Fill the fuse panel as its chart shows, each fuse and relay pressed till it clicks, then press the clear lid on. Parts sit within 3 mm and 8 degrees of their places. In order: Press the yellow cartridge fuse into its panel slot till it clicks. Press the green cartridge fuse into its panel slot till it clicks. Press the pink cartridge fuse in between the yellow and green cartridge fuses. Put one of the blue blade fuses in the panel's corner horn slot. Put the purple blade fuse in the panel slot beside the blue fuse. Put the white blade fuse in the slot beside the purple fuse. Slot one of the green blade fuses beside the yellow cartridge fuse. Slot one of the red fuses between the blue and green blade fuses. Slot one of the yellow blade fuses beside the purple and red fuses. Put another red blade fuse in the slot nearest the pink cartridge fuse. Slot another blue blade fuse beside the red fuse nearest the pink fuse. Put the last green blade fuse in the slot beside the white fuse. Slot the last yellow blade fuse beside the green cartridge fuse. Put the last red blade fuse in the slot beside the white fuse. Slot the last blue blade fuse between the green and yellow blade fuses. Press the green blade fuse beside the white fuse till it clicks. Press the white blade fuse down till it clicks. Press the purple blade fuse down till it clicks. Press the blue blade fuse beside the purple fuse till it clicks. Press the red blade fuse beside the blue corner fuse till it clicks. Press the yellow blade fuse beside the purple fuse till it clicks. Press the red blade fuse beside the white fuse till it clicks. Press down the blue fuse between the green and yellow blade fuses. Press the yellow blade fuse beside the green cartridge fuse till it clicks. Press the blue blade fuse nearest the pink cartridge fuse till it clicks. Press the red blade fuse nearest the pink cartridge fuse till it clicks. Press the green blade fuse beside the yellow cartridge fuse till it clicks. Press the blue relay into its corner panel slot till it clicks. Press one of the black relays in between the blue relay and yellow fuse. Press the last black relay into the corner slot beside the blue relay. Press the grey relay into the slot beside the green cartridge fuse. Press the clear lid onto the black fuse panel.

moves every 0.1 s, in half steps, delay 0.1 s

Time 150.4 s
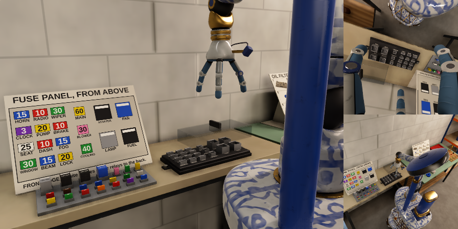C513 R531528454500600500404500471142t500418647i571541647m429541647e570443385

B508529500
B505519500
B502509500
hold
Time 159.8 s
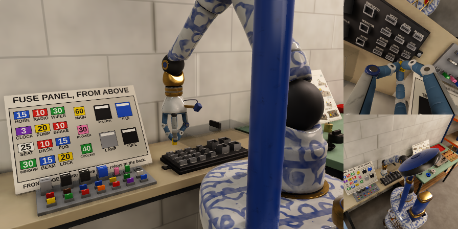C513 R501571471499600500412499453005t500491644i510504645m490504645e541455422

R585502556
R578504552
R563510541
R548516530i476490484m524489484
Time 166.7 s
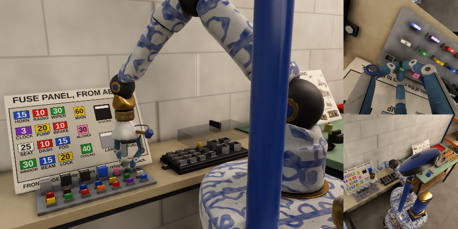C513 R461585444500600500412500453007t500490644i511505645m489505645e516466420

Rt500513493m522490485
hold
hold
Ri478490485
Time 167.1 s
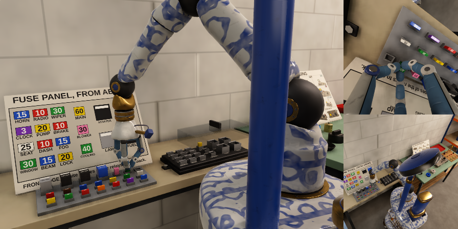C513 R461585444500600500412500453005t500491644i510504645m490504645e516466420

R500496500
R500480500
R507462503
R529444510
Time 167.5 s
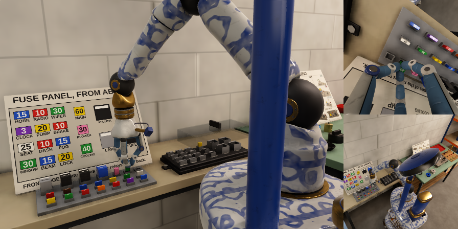C513 R461582444500600500412500453005t500491644i510504645m490504645e516465419

R554438518
R583454528
R600476534
R610492538
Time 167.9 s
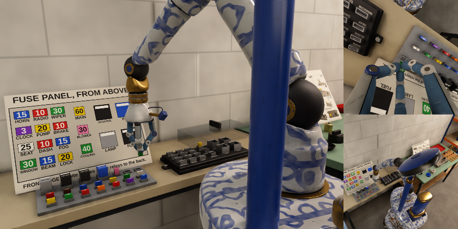C513 R474572449499600500412499453005t500491644i510504645m490504645e527457417

R611498538
R611500538
R611498538
R611498538
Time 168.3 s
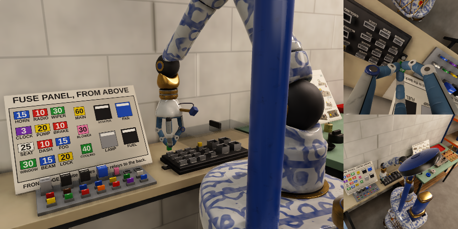C513 R498571458499600500412499453005t500491644i510504645m490504645e539452416

R611500538
R610504538
R601508536
R584516527500500498500i478491485m522491485
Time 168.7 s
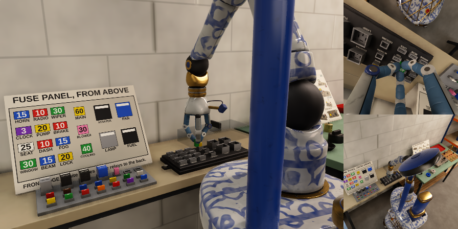C513 R523572467499600500412499452005t500491644i510504645m490504645e551450417

R564524520
R536528512
R514526505
hold
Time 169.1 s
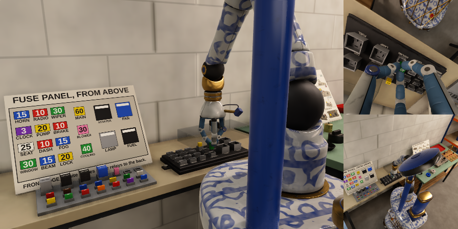C513 R532577470500600500412499453005t500492644i510504645m490505645e553451420

R500504498
hold
hold
R500502502499500504500
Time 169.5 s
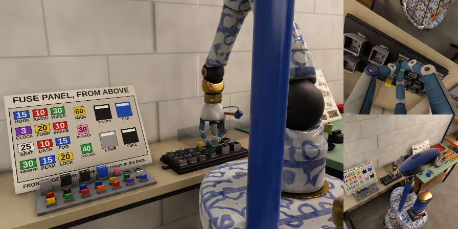C513 R532578470500600500412500452005t500492644i510504645m490505645e552452421

R503504503496500507500
R503504503
R502504501499500502500
R500504500t500512493i477492485m523492485
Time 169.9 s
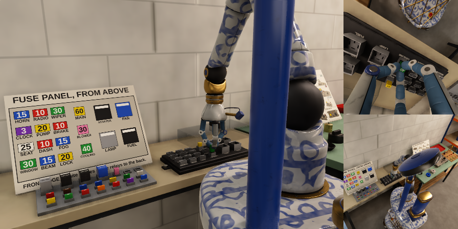C513 R532579470497600498412496453005t500492644i510504645m490505645e554453423

R500506500
R500508500
R500508500
hold
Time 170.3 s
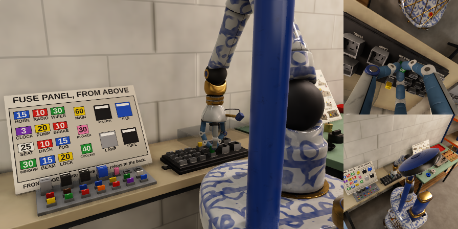C513 R532580470496600498412496453004t500492643i510505645m490505645e554453424

hold
hold
R500508500
R500514500
R500516500
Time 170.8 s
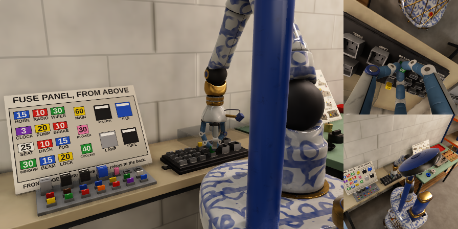C513 R532580470496600498412496453004t500492643i510505645m490505645e554453424

R500518498
R498522499
R498524500t500512493i479489486m521489486
R500518500
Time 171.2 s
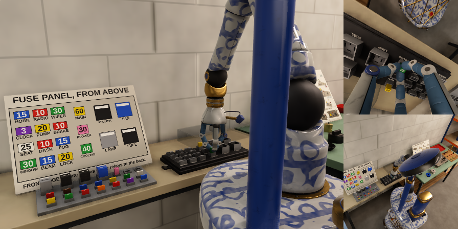C513 R532582470496600498412496453004t500492643i510505644m490505644e554454426

hold
hold
R500510500t500506497i489494494m511494494
R500504500t500499500i499500500m501500500
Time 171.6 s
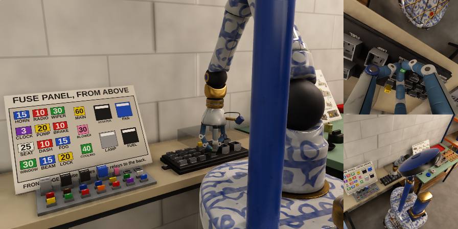C513 R532582470496600498412496453004t500492643i510504644m490504644e554454426

R500500500i500501500m499500500
R500494500t500498500i501501500m499501500
R498480499t500498500i501501500m499501500
R493466497t500498500i501501500m499501500
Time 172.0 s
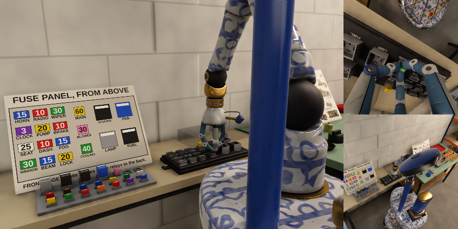C513 R532580470496600498412496453009t500490643i513505645m488505645e554453424

R466460487t500493501i504504500m496504500
R435464478501500498500t500492502i505504501m495504501
R413478469t500492502i504504501m495504501
R401490464t500495502i503502501m497502501e457500483
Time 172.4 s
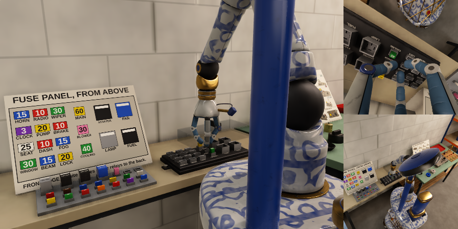C513 R521573466498600499412498452022t500482645i517509645m484509645e550451418

R399496464i502502501m498502501
R397498463500500500500
R397500463
R394500461500500500500
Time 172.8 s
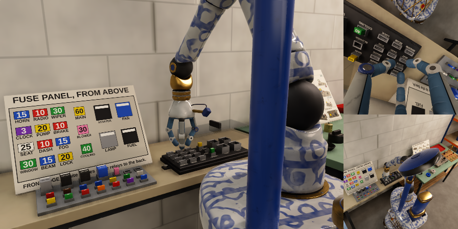C513 R499573457498600499412498453026t500479646i518511646m482511646e541452417

R395500463
R397500463500500500500
R397500463
R399500462502500500500
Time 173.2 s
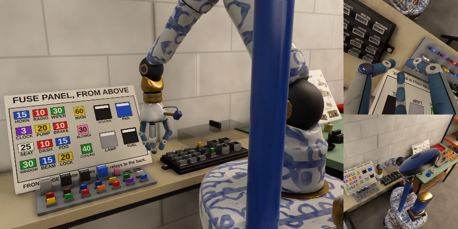C513 R480573450500600499412499453026t500479646i519511646m482511646e532455417

R399504464
R406508467
R424516473
R444522480
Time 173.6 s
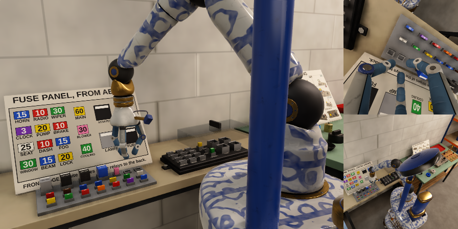C513 R458575442500600499412500453026t500479646i519511646m482511646e518463417

R469524489
R488522494
R498512500502498500500
hold
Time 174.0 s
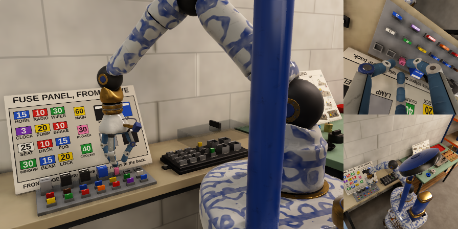C513 R454579440500600500412500453027t500479646i519511646m482511646e514466417

R500500500
hold
R502502500t500502500i498499500m501499500
R502514500t500508500i493496500m506496500
R500524500t500502500i498499500m502499500
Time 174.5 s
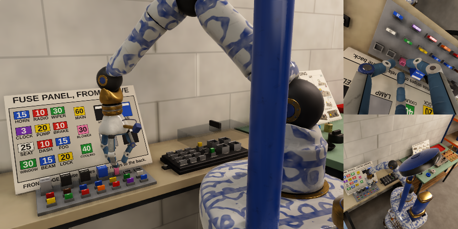C513 R454580440500600500412500452025t500480646i518510646m482511646e513466417

R500526498t500507497i490494495m510494495
R500520498t500503500i497498500m502498500
Rm502499501
R500504500i504503502m496503502
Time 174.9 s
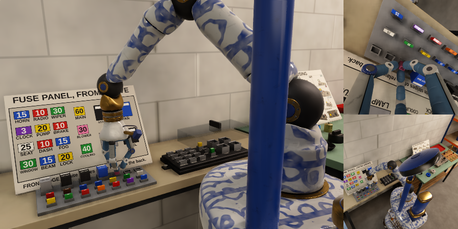C513 R454584440501600500412500452010t500486645i511506644m488506644e512468418

Rt500501499i497499498m503499498
Rt500510495i486492492m514492492
Rt500517491i477487486m522487486
Rt500517490i477488484m523488485
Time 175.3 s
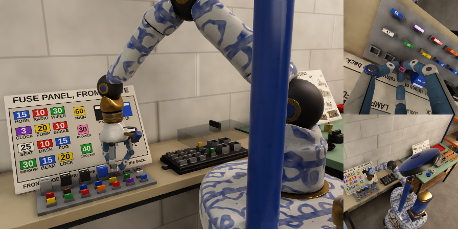C513 R454585440500600500412500452007t500490645i511505645m489505644e511468418

Rt500515491
Ri478489485
hold
R500496500
R500482500
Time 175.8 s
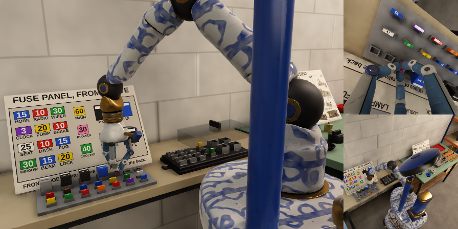C513 R454585440500600500412500452005t500491644i510504645m489504644e512468418

R505464503
R523446511
R546438522
R574452536
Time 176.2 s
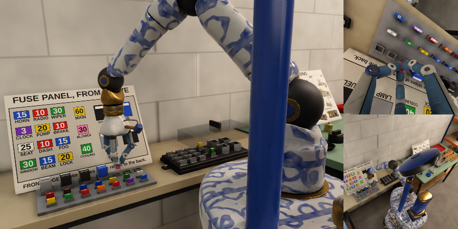C513 R455578441500600500412500452005t500491644i510504645m489504644e515465417

R593474546498500500500
R600490551
R603498552e548478503
R602500550i477490485m523491486
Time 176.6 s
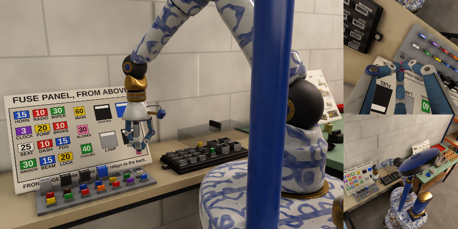C513 R476571451499600500412499452005t500491644i510504645m490504644e531456417

R600500549
R602500550
R603500552
R602500550
